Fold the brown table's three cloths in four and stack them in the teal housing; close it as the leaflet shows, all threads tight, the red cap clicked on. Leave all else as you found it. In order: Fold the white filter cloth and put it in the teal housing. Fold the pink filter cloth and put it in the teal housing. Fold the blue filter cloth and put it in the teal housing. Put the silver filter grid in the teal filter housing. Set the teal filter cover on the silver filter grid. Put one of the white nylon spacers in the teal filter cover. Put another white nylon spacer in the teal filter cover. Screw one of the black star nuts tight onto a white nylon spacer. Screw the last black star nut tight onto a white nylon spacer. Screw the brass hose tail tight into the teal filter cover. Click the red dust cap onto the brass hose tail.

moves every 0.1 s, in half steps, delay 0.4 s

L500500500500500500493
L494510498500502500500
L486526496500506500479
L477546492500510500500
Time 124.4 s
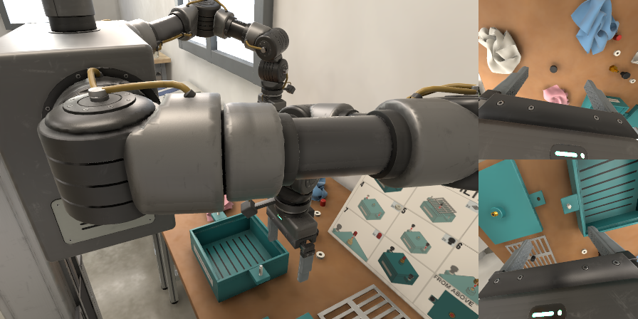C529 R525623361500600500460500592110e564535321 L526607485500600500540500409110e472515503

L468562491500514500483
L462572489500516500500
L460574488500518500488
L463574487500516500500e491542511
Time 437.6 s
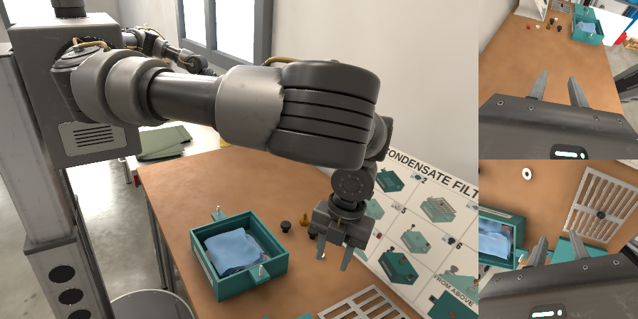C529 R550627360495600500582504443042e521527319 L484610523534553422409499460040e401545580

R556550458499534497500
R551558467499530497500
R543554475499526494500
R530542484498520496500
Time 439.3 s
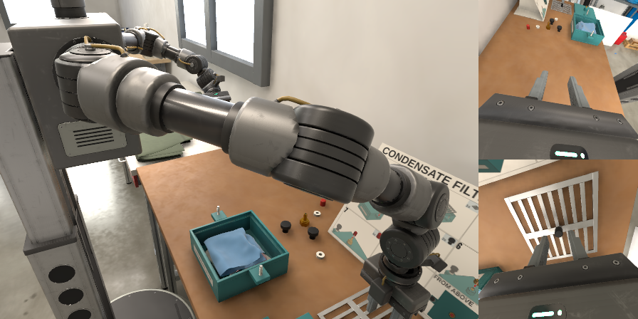C529 R572648343500600500545500411038e525542326 L484610524534553422409499460040e401545580

R500508500
hold
R500500500
hold
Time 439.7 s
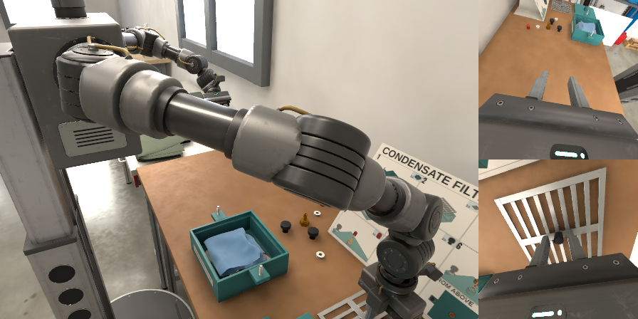C529 R573654343500600500545500411035e525547329 L484610523534553422409499460040e401545580

hold
R500500500500500500492
hold
R500500500500500500492
R500500500500500500492
hold
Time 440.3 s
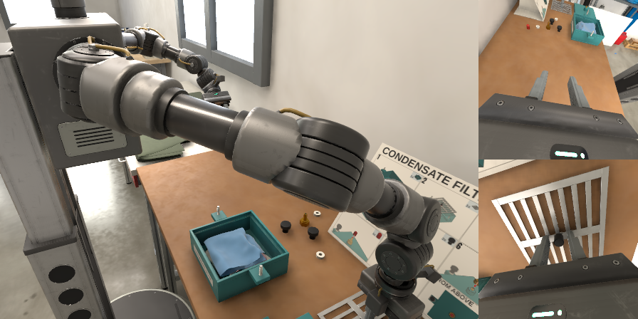C529 R573655343500600500545500411035e525547329 L484610524534553422409499460040e401545580

R500500500500500500492
hold
hold
hold
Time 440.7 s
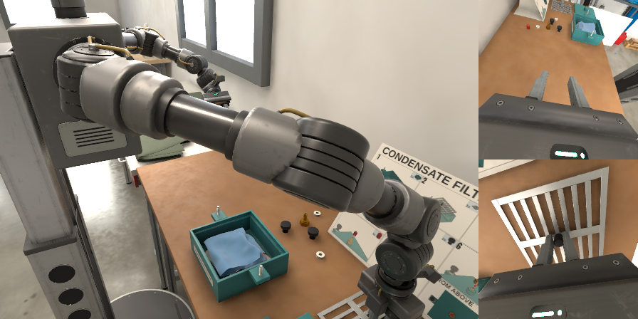C529 R573655343500600500545500411019e525547329 L484610524534553422409499460040e401545580

R500498500500500500492
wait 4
R499498502
hold
hold
hold
R498496499 L500498500
R498488499e501484498 L500490500e502490501
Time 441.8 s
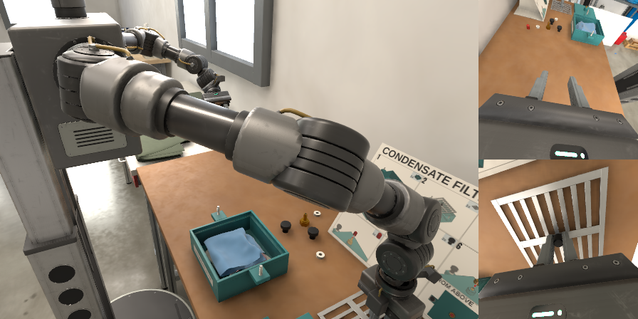C529 R573655343500600500545500411017e525547329 L484610523534553422409499460040e401545580

R500472500e501470498 L500476500e500476500
R500456500e501458498 L497458501e497464501
R499446502e498450496 L497450501e497454501
R497450501e499454497 L497454501e500456500
R498454499e498456499 L498456499e501458498
